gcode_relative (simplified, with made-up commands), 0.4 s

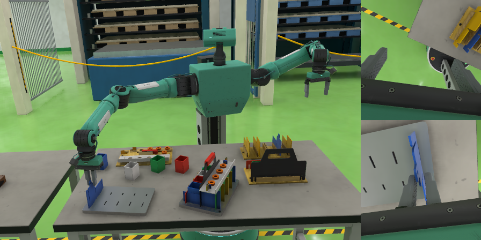R 561 -787 103, 0 0 -100, -39 -92 0, 15. L 377 437 312, 0 0 -100, 0 -100 0, 110. Base. Camera 1841 -678 815, -91 21 -34, 25 97 -5

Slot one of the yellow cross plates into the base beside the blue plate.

T1 G91 G1 X-6.7 Y27.6 Z48.7
